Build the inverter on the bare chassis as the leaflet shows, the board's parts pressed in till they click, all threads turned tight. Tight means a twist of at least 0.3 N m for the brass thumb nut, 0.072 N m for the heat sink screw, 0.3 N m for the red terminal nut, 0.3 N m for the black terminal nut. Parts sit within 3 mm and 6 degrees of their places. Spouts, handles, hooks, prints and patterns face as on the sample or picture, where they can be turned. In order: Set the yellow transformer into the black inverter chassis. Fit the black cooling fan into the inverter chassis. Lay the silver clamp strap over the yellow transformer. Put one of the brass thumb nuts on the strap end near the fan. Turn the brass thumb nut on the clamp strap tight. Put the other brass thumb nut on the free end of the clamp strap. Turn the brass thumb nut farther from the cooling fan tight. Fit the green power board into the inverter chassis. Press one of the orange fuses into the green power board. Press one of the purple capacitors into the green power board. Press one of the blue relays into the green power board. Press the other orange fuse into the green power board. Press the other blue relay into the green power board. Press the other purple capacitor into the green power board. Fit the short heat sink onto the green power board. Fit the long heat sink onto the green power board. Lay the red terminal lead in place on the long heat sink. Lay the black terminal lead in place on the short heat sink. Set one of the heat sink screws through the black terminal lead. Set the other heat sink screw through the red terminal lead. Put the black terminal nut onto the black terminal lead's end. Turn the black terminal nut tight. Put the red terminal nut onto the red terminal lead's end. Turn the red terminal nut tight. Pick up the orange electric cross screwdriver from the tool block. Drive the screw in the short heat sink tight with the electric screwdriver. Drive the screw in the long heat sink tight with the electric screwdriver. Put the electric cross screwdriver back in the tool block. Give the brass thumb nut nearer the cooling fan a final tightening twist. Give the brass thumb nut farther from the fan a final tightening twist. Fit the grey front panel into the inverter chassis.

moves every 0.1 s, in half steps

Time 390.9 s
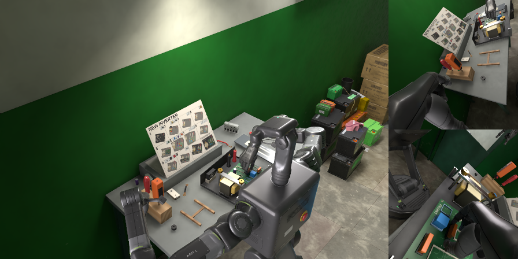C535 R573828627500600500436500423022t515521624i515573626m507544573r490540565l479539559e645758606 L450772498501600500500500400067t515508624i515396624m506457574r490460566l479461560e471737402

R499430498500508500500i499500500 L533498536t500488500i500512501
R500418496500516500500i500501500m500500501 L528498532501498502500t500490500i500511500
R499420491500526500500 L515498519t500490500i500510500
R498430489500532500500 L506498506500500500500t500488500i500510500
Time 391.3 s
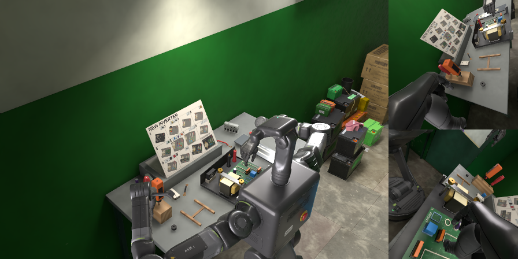C535 R573812626500600501428500431022t515521624i515573626m507543574r490540565l479539559e651752605 L456772505500600500500500400042t515492625i515413626m506457574r490460566l479461560e468734405

R498436489500534500500r500500501 Lt500489500i500510500
R498438489500534500500 L499500498t500501500i500499500
R498438489500534500500 Lt500494499i500507499m500500499r500500499l500500499
R496438491498536501500 Lt500501500i500503500m500500501r500499500l501500500
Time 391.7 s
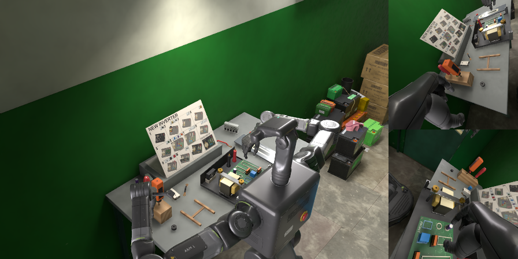C535 R572800624500600501414501448022t515521624i515573626m507543574r490540566l479539559e658745601 L457772505500600500500500400033t515486625i515419626m506457574r490460566l479461560e468734405

R496440491498534501500 Lt500497500i500505500r500500501l501500500
R496438491500534500500 Lt500492499i500508499m500499500r500500499l500500499
R498440489499534498500 Lt501481496i501518496m500500497r500500497l500500498
R498440489500534500500 Lt500501500i500499500m499500500r499500500l500500501
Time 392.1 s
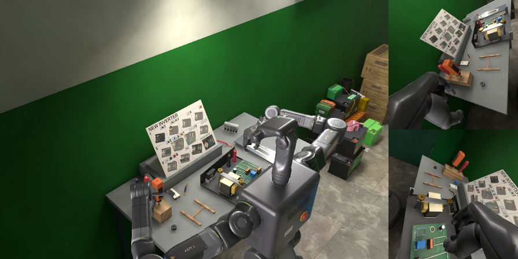C535 R572787622500600501404500472022t515521624i515573626m507543574r490540566l479540559e663741598 L457772505500600500500500400021t515479624i515428625m506456574r490460565l479461559e468734405

R496442491500534500500 Lt500507501m500500501r500500501l500500501
R497446492498530501500 Lr500500502
R498460494498522501500
R498474497500516500500
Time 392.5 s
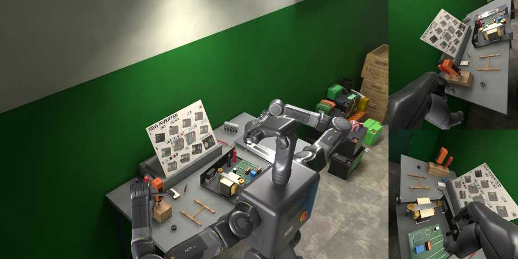C535 R571775620500600500400500495022t515521624i515573626m507543574r490540566l479540559e666739596 L457772505500600500500500400026t515481624i515425626m506456574r490460566l479461559e468734405

R499486498
hold
hold
hold
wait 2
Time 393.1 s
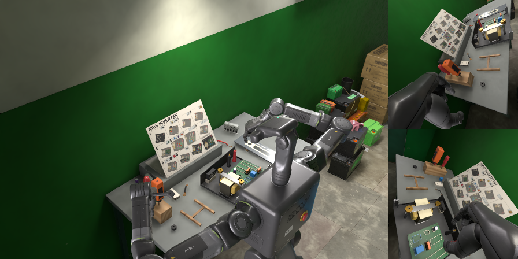C535 R571772620500600501400500500022t515521624i515573626m507543574r490540566l479540559e666738595 L457772505500600500500500400026t515482624i515425626m506456574r490460566l479461559e468734405

R498500501 L496500500
hold
hold
hold
B501500497
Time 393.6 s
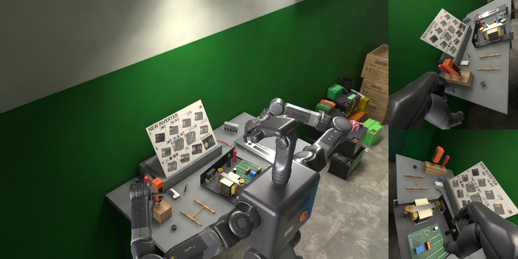C535 R571773620500600501400500500022t515521624i515573626m507543574r490540566l479539559e666738595 L456772505500600500500500400026t515482624i515425626m506456574r490460566l479461559e468734405

B503498487
R498500501 B506496474
B509494460
B512492449
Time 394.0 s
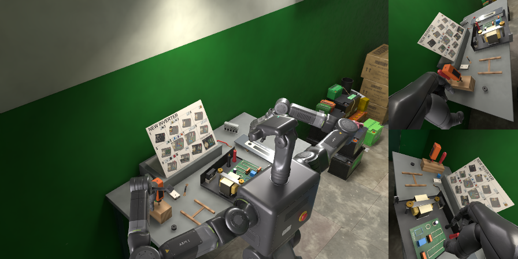C535 R580772622500600501400500507022t515521624i515573626m507543574r490540566l479540559e673739591 L457772515500600500493500400026t515482624i515425626m506456574r490460566l479461559e461734416

B515490439
B516490432
B517489428
B517488426
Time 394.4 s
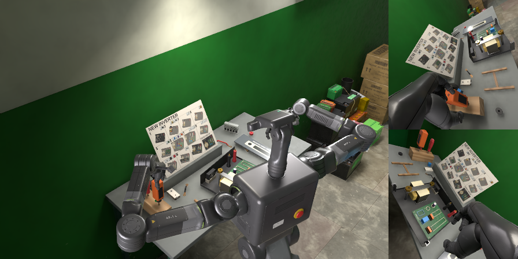C535 R604773627500600501404500527022t515521624i515573626m507543574r490540566l479540559e689739578 L462772547500600500473500404026t515482624i515425626m506456574r490460566l479461559e447734449

B517489428
B516490432
B515490437
B512491446
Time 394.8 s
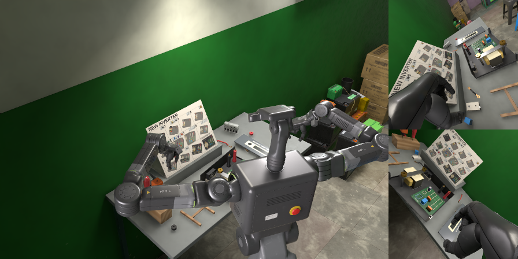C535 R628773627500600500411500545022t515521624i515573626m507543574r490540566l479540559e703738560 L473772575500600500455500410026t515482624i515425626m506456574r490460566l479461559e439734485

B510494458
B507496471
B504498485
hold
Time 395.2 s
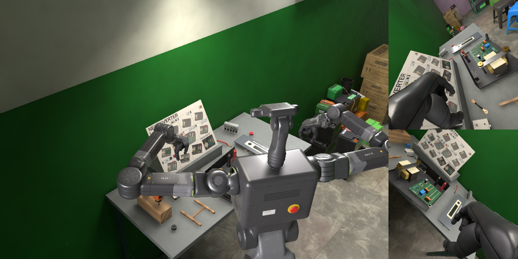C535 R643773625500600500416500555022t515521624i515573626m507543574r490540566l479540559e708738552 L483772591500600500445500416026t515482624i515425626m506456574r490460566l479461559e438734501

hold
hold
hold
hold
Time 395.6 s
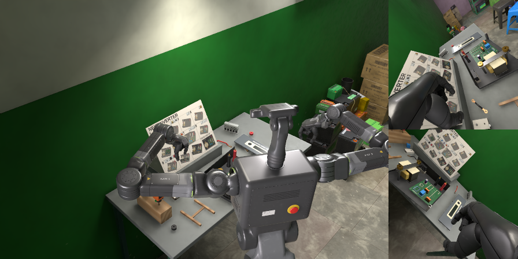C535 R642773624500600501416500555022t515521624i515573626m507543574r490540566l479540559e708739552 L483772590500600500445500416026t515482624i515425626m506456574r490460566l479461559e438734501

L498480501500502500500
L496464500500508500500
L487484499502520499500
L482518497503532501500
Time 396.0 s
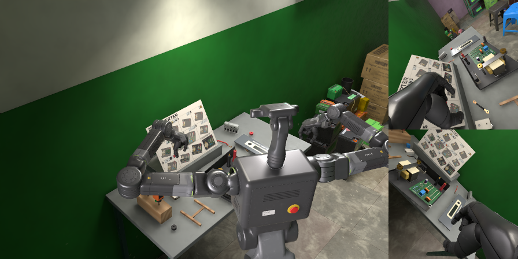C535 R642773624500600501416500555022t515521624i515573626m507543574r490540566l479540559e708738552 L482768591500600501441500419026t515482624i515425626m506456574r490460566l479461559e438733501

L479534497503536501500
L479536497504538500500
L480534499504538500500
L480534499504538500500
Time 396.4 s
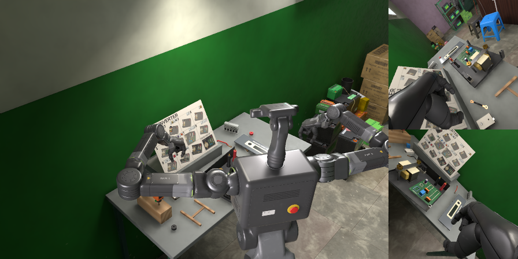C535 R642773624500600501416500555022t515521624i515573626m507543574r490540566l479540559e708739552 L477776590501600504420503440026t515482624i515425626m506456574r490460566l479461559e438735502

L480532499504538500500
L482532497503538501500
L482532497503538501500
L482532497504538500500
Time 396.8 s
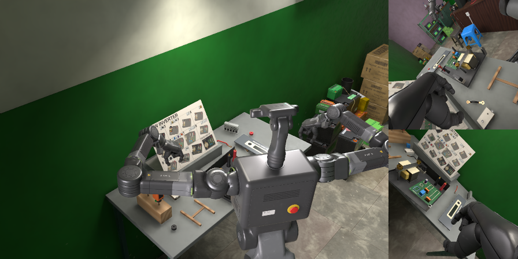C535 R642773624500600501416500555022t515521624i515573626m507543574r490540566l479540559e708739552 L474782589502600506408504462026t515482624i515425626m506456574r490460566l479461559e438734506

L482530497504536500500
L482530497503538501500e502490525
L482530497503538501500
L483528499506538501500
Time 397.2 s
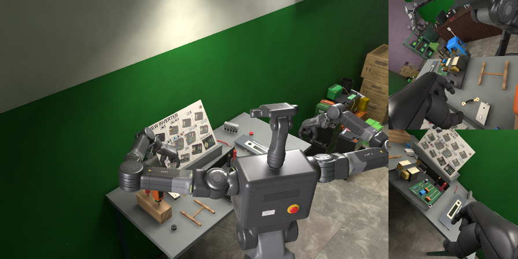C535 R642773624500600501416500555022t515521624i515573626m507543574r490540566l479540559e708738552 L469790589504600508400505493026t515482624i515425626m506456574r490460566l479461559e438733512

L482530497504538500500
L482530497504538500500
L482530497503538501500
L482530497504538502500
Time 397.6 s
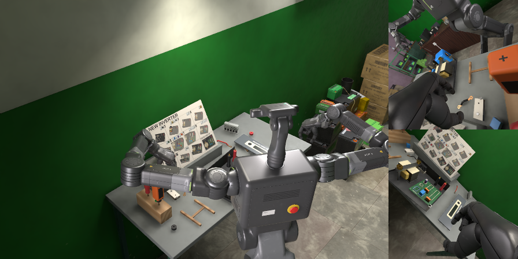C535 R642773624500600501416500555022t515521624i515573626m507543574r490540566l479540559e708738552 L466797588507599509402505522026t515482624i515425626m506456574r490460566l479461559e439734519

L482530497504536502500
L482530497504536500500e507498533
L482530497504538500500
L482530497503538501500
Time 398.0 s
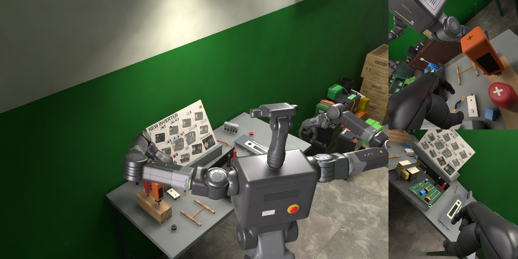C535 R642773624500600501416500555022t515521624i515573626m507543574r490540566l479540559e708739552 L462803588510599510412504548026t515482624i515425626m506456574r490460566l479461559e440734526

L482532497503538501500
L480532499504538500500
L479534497504538500500
L481534496504536502500
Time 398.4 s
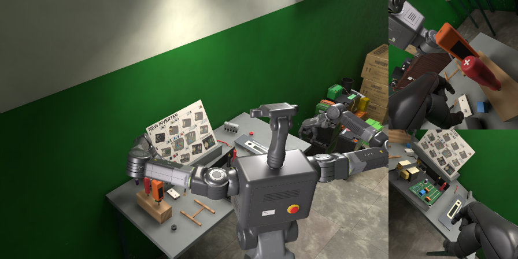C535 R642773624500600501416500555022t515521624i515573626m507543574r490540566l479540559e708739552 L458811587513599510429503571026t515482624i515425626m506456574r490460566l479461559e442737533

L482534497504536502500
L482536497503532501500e510508527
L486540497503522501500e509506525
L492538498503512501500e506510517
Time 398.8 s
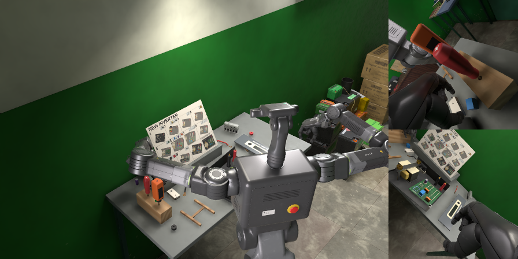C535 R642773624500600500416500555022t515521624i515573626m507543574r490540566l479540559e708738552 L454819587515598509447500585026t515482624i515425626m506456574r490460566l479461559e444739538

L497524499e503514508
Le501504502
hold
hold
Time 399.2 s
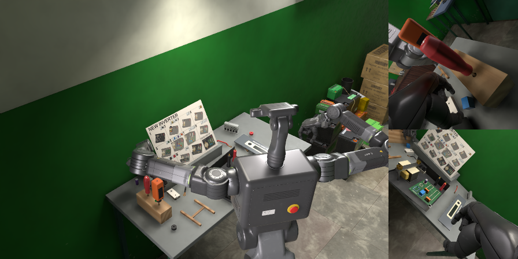C535 R642773624500600501416500555022t515521624i515573626m507543574r490540566l479540559e708738552 L454822587515598509449500586026t515482624i515425626m506456574r490460566l479461559e445740539

hold
hold
L501498497
hold
hold
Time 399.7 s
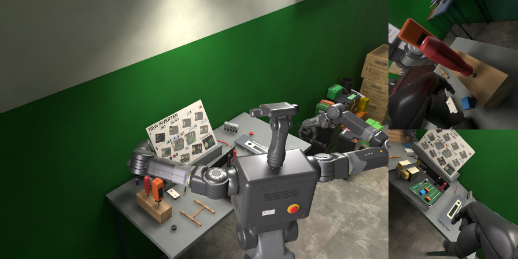C535 R642773624500600500416500555022t515521624i515573626m507543574r490540566l479540559e708738552 L454822587515598509449500586026t515482624i515425626m506456574r490460566l479461559e445740539

hold
hold
Le503486508
Le506472517
Re500500500 Le509470518
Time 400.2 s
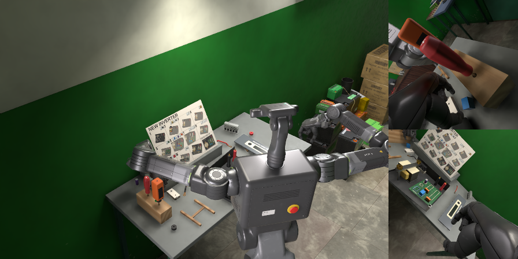C535 R642773624500600501416500555022t515521624i515573626m507543574r490540566l479540559e708739552 L454822587515598509449500586026t515482624i515425626m506456574r490460566l479461559e445737541

Le510474520
Le512472519
Le512474519
hold
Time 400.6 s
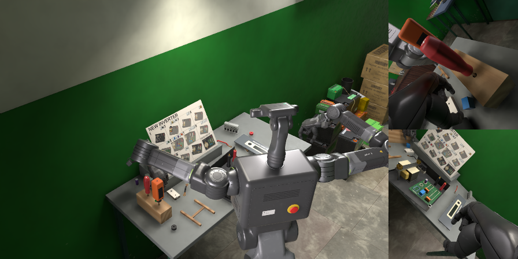C535 R642773624500600500416500555022t515521624i515573626m507543574r490540566l479540559e708739552 L454822587515598509449500586026t515482624i515425626m506456574r490460566l479461559e448731544

hold
hold
L501524497500502500500e498524504
Re500500500 L500548496500504500500e499544506
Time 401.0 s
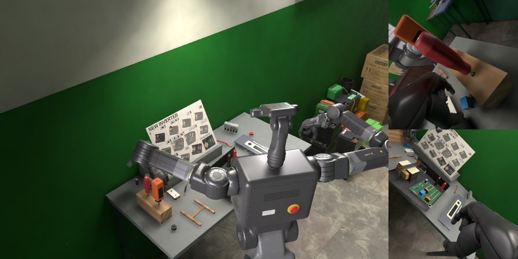C535 R642773624500600501416500555022t515521624i515573626m507543574r490540566l479540559e708738552 L454826586515598509449500586026t515482624i515425626m506456574r490460566l479461559e448732545

L498552497500504500500e499548503
L499542498e499542503
L500522500
hold
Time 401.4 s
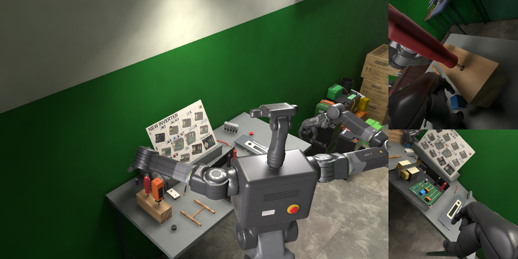C535 R642773624500600500416500555022t515521624i515573626m507543574r490540566l479540559e708739552 L454833586515598509451500587026t515482624i515425626m506456574r490460566l479461559e448741546

L502498499
hold
Lt500496500i500503500
Lt500494500i500505500
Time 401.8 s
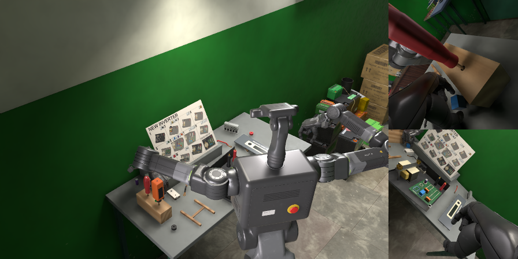C535 R642773624500600500416500555022t515521624i515573626m507543574r490540566l479540559e708739552 L454833586515598509451500587024t515480624i515426626m506456574r490460566l479461559e448741546

Lt500494500i500505500
Lt500495500i500505500
Lt500496500i500505500
Lt500496500i500505500
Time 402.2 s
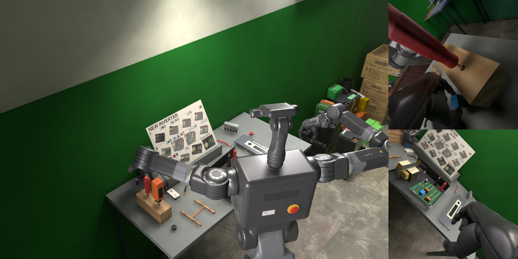C535 R642773624500600500416500555022t515521624i515573626m507543574r490540566l479540559e708739552 L454833586515598509451500587016t515475624i516432626m506456574r490460566l479461559e448740546

Lt500496500i500506500
Lt500496499i500505499
Lt500489497i501512496m500500498r500500498l500500498
Lt501481494i502518493m500500497r500500497l501500497
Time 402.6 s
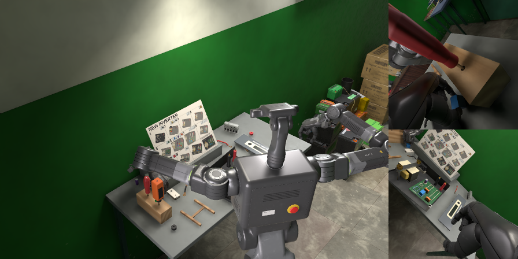C535 R642773624500600500416500555022t515521624i515573626m507543574r490540566l479540559e708739552 L454833586515598509451500587013t515473624i515434625m507456573r490460565l479461558e448740546

Lt501480494i503519494m500500497r500500497
Lt501479494i503519494m500500497r500500497l501499497
Lt501480494m500500497r500500497
Lm500500497r500500497l500500498
Lm500500497r500500497l500500498
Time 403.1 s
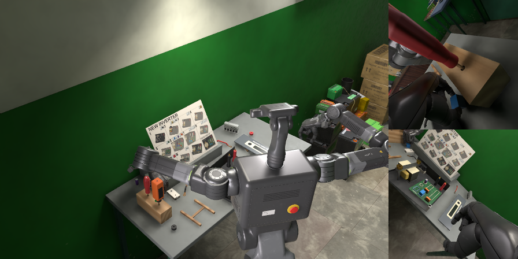C535 R642773624500600500416500555022t515521624i515573626m507543574r490540566l479540559e708739552 L454833586515598509451500587012t515472624i515435625m507456569r490460561l479460555e448741546

L500494500
L499476498m500500497r500499497l500499498
L501452497e487490475
L501426497m500500497l500499498e480490458
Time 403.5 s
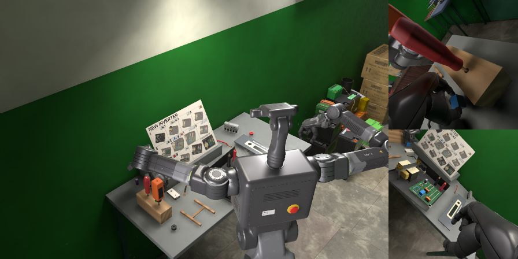C535 R642773624500600500416500555022t515521624i515573626m507543574r490540566l479540559e708739552 L454828586515598509451500587012t515472624i515435625m507456565r490459558l479460552e446739543

L503406498e481488455
L519400497500498500500m500499498r499499499l500499499e482482461
L541406497500496500500e489474469
L572436497498492501500e494480480
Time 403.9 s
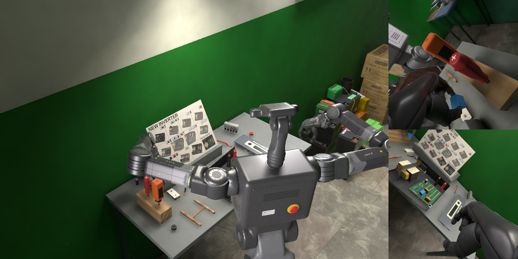C535 R642773624500600500416500555022t515521624i515573626m507543574r490540566l479540559e708738552 L458808586515598509449500586012t515472624i515435625m507455563r490459557l478458551e443735534

L595468496497488499500r500498499e498490494
L605488497499486498500e501492502
L609496499501486497500e503496508
L610500501501486497500e506498517
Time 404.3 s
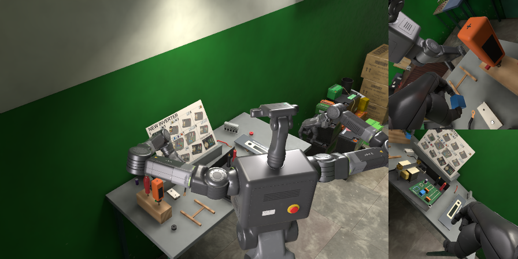C535 R642773624500600501416500555022t515521624i515573626m507543574r490540566l479540559e708738552 L480804585514599510442500581012t515472624i515435625m507455563r490457556l478458551e443733534

L609502504499486498500e511494528
L608500509500486500500
L608498514502486499500
L608500516501484497500
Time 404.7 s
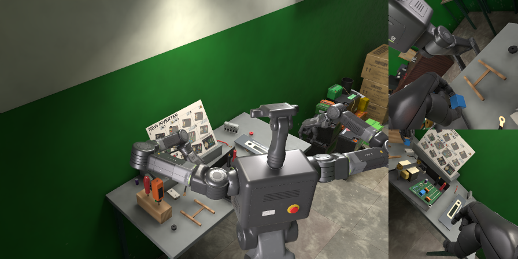C535 R642773624500600500416500555022t515521624i515573626m507543574r490540566l479540559e708739552 L503804587512599511434500575012t515472624i515435625m507455563r490457556l478458551e446732541

L606500517501484497500e531494556
Re500498500 L607500522501484497500e537490562
L606500525502484499500e540494562
L604500528502482499500e545496563
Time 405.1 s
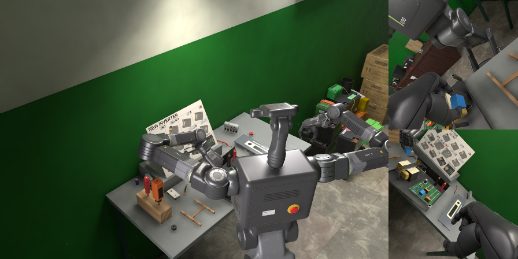C535 R642772624500600501416500555022t515521624i515573626m507543574r490540566l479540559e708738552 L523804591511599512426500567012t515472624i515435625m507455563r490457556l478458551e453730554

L604504528499482498500e555496567
L603500534501482497500
L601500540502482499500
L597500544502482499500e569498560
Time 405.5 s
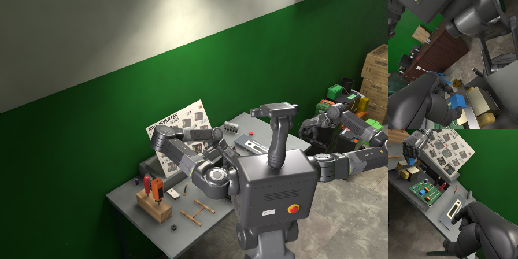C535 R642773624500600500416500555022t515521624i515573626m507543574r490540566l479540559e708738552 L548804598509599513417500556012t515472624i515435625m507455563r490457556l478458551e466730568

L595502551502482499500e578496559
L588514555502482499500e577508553
L577532553502484499500e575520547
L550560537502488499500e557538533
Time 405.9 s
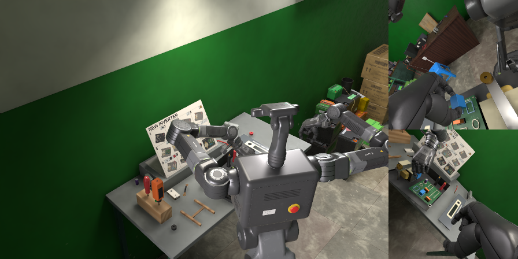C535 R643773625500600500416500555022t515521624i515573626m507543574r490540566l479540559e708738552 L568807610507599514411500545012t515472624i515435625m507455563r490457556l478458551e482731579

L522582516e535554521
L505574504e518548510
L497550499
L497522499
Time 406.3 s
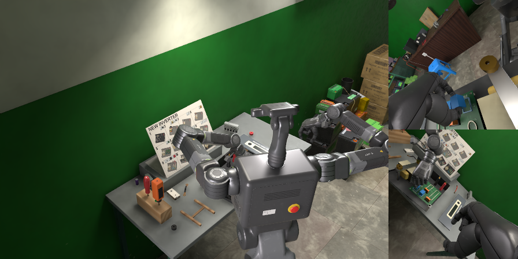C535 R642773625500600501416500555022t515521624i515573626m507543574r490540566l479540559e708738552 L571822612507599515410500543012t515472624i515435625m507455563r490457556l478458551e487740582

L499508498
hold
L499498498
Lt500480494
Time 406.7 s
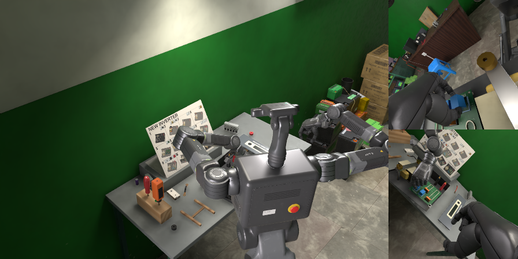C535 R642773624500600500416500555022t515521624i515573626m507543574r490540566l479540559e708738552 L571823612507599515410500543012t515472624i515435625m507455563r490457556l478458551e488741582

hold
L496498498
hold
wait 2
L498498497
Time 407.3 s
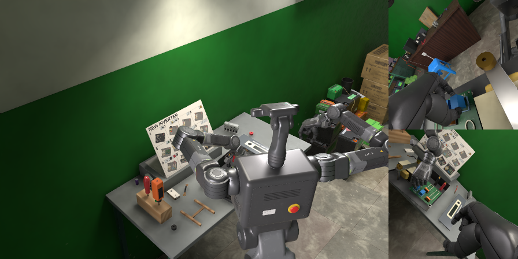C535 R642773625500600500416500555022t515521624i515573626m507543574r490540566l479540559e708738552 L570823612507599515410500543012t514472624i515434625m507455563r490457556l478458551e487741582

L496498498500504500500
L494500499500508500500
L496500500500508500500
L497502499500506500500
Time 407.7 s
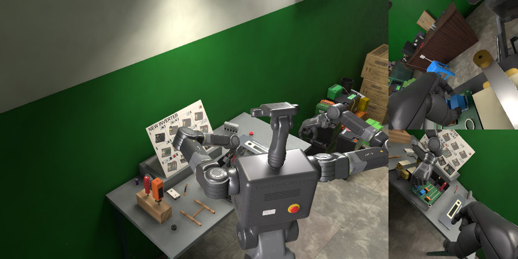C535 R642773625500600500416500555022t515521624i515573626m507543574r490540566l479540559e708738552 L570824612508599515412500547012t514472624i515434625m507455563r490457556l478458551e487743582

L499506498
L499510498
L499510498
L498510497
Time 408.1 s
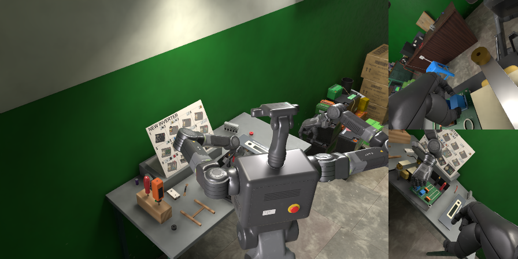C535 R642773624500600500416500555022t515521624i515573626m507543574r490540566l479540559e708738552 L570825612508599515412500548012t514472624i515434625m507455563r490457556l478458551e488744582

L498496497
hold
hold
hold
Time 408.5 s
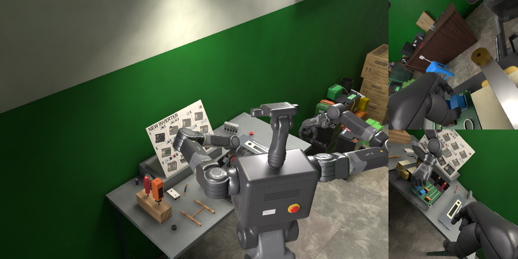C535 R642773625500600500416500555022t515521624i515573626m507543574r490540566l479540559e708738552 L570825612508599515412500548012t514472624i515434625m507455563r490457556l478458551e488744582

hold
hold
L497502499t503476491i504524491
L496504500498498501500t506463483i507536482m500500501r500500501
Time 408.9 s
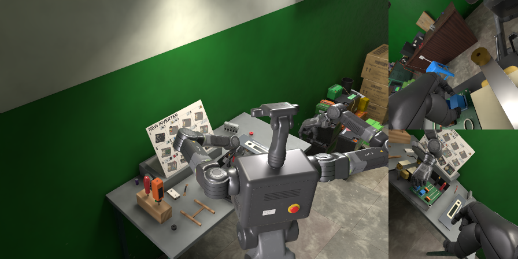C535 R642773624500600500416500555022t515521624i515573626m507543574r490540566l479540559e708738552 L570825612508599515412500548012t514472624i515434625m507455563r490457556l478458551e488744582

L496504500t507457478i509542477
L496506500498498501500t507457478i509543476
Lm500500499r500500499
Li509545475
hold
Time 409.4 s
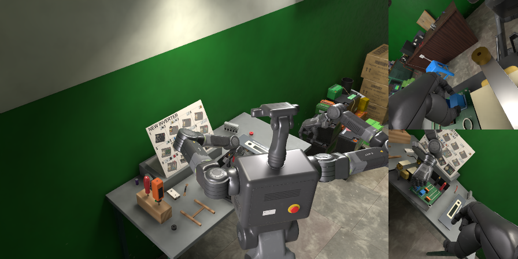C535 R642773624500600500416500555022t515521624i515573626m507543574r490540566l479540559e708738552 L570826613507599514412500547010t514469623i515433625m507455563r490457556l478458551e488745582

hold
L497508499
L497512499
L496512498t506460479i509546474
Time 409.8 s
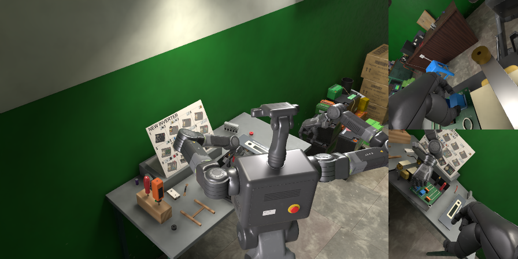C535 R642773624500600500416500555022t515521624i515573626m507543574r490540566l479540559e708738552 L570826613507599514411500547010t514469623i515432625m507455562r490457556l478458551e488745582

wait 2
L494516499
L493518500
L493518497
L493518497498500501500t507462480
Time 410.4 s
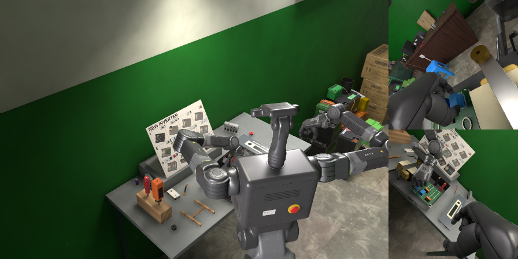C535 R642773624500600501416500555022t515521624i515573626m507543574r490540566l479540559e708738552 L569826613508599514411500547009t514468623i515431625m507455562r490457556l478458551e488745582

hold
hold
L493520500
L491524501
